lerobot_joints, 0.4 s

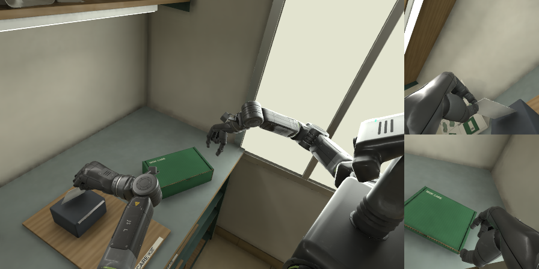R joints 77 45 -61 109 60 -87 75, 516 -159 1018, -5 29 -96, 97 -22 -12, 30, tips 15 16 124, 15 78 125, 6 43 74, -10 40 66, -22 39 59. L joints 67 46 -67 106 -6 -86 69, 621 310 1043, 55 44 -71, -70 -22 -68, 0, tips 14 -38 124, 17 -49 125, 7 -44 64, -10 -42 58, -22 -41 52. Torso joints 289. Base. Camera 83 468 1621, 51 -64 -58, -71 -69 14
{"right_j1.pos": 76.5, "right_j2.pos": 45.2, "right_j3.pos": -60.8, "right_j4.pos": 108.7, "right_j5.pos": 60.1, "right_j6.pos": -87.0, "right_j7.pos": 74.5, "right_grip.pos": 31, "right_thumb_x.pos": 15.1, "right_thumb_y.pos": 15.7, "right_thumb_z.pos": 124.5, "right_index_x.pos": 15.0, "right_index_y.pos": 78.1, "right_index_z.pos": 125.3, "right_middle_x.pos": 6.5, "right_middle_y.pos": 43.4, "right_middle_z.pos": 74.3, "right_ring_x.pos": -10.1, "right_ring_y.pos": 40.1, "right_ring_z.pos": 65.8, "right_little_x.pos": -21.7, "right_little_y.pos": 39.5, "right_little_z.pos": 59.1, "left_j1.pos": 67.4, "left_j2.pos": 46.3, "left_j3.pos": -66.8, "left_j4.pos": 105.6, "left_j5.pos": -5.6, "left_j6.pos": -85.6, "left_j7.pos": 69.2, "left_grip.pos": 0, "left_thumb_x.pos": 14.2, "left_thumb_y.pos": -38.2, "left_thumb_z.pos": 124.1, "left_index_x.pos": 17.0, "left_index_y.pos": -48.7, "left_index_z.pos": 124.8, "left_middle_x.pos": 6.5, "left_middle_y.pos": -44.4, "left_middle_z.pos": 64.3, "left_ring_x.pos": -10.2, "left_ring_y.pos": -41.8, "left_ring_z.pos": 57.7, "left_little_x.pos": -21.7, "left_little_y.pos": -41.4, "left_little_z.pos": 52.2, "t1.pos": 289.1, "forward.pos": 0.0, "left.pos": 0.0, "turn_left.pos": 0.0}

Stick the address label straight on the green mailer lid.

{"right_j1.pos": 76.8, "right_j2.pos": 45.1, "right_j3.pos": -61.3, "right_j4.pos": 103.4, "right_j5.pos": 63.2, "right_j6.pos": -82.3, "right_j7.pos": 59.0, "right_grip.pos": 31, "right_thumb_x.pos": 15.4, "right_thumb_y.pos": 16.1, "right_thumb_z.pos": 124.7, "right_index_x.pos": 15.1, "right_index_y.pos": 78.2, "right_index_z.pos": 125.2, "right_middle_x.pos": 6.5, "right_middle_y.pos": 43.4, "right_middle_z.pos": 74.4, "right_ring_x.pos": -10.2, "right_ring_y.pos": 40.8, "right_ring_z.pos": 66.3, "right_little_x.pos": -21.5, "right_little_y.pos": 39.5, "right_little_z.pos": 59.2, "left_j1.pos": 70.5, "left_j2.pos": 39.3, "left_j3.pos": -67.5, "left_j4.pos": 107.7, "left_j5.pos": -4.6, "left_j6.pos": -88.9, "left_j7.pos": 66.0, "left_grip.pos": 0, "left_thumb_x.pos": 17.2, "left_thumb_y.pos": -45.2, "left_thumb_z.pos": 122.1, "left_index_x.pos": 18.0, "left_index_y.pos": -43.7, "left_index_z.pos": 122.8, "left_middle_x.pos": 6.5, "left_middle_y.pos": -44.4, "left_middle_z.pos": 65.1, "left_ring_x.pos": -10.6, "left_ring_y.pos": -42.0, "left_ring_z.pos": 57.4, "left_little_x.pos": -21.4, "left_little_y.pos": -41.4, "left_little_z.pos": 52.1, "t1.pos": 290.3, "forward.pos": -0.1, "left.pos": 0.0, "turn_left.pos": 0.0}
